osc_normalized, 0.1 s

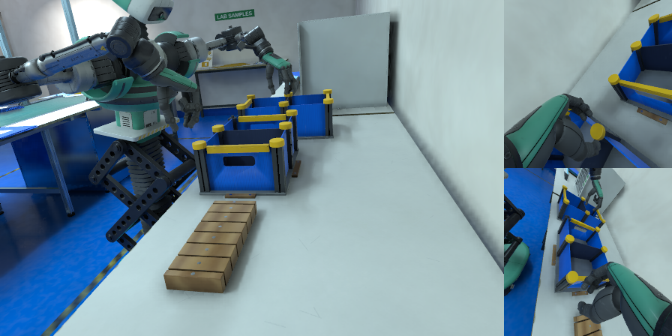R 446 -386 1008, -1 0 -100, 38 92 -1, 21, tips 15 28 125, 24 64 126, 7 65 125, -10 40 66, -21 39 60. L 503 169 985, 4 -2 -100, -96 29 -4, 46, tips 15 -16 124, 24 -77 125, 7 -77 125, -10 -40 66, -21 -39 59. Base. Camera 917 -1054 1184, -39 85 -35, 92 38 -10

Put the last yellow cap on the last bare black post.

[0.000, 0.000, 0.000, 0.000, 0.000, 0.000, 0.54, 0.000, 0.000, 0.000, 0.000, 0.000, 0.000, 0.000, 0.000, 0.000, 0.000, 0.000, 0.000, 0.000, 0.000, 0.000, 0.055, 0.182, 0.003, -0.005, 0.000, 0.032, 0.03, 0.000, 0.000, 0.000, 0.000, 0.000, 0.000, 0.000, 0.000, 0.000, 0.000, 0.000, 0.000, 0.000, 0.000, 0.000, 0.000, 0.000, 0.000]
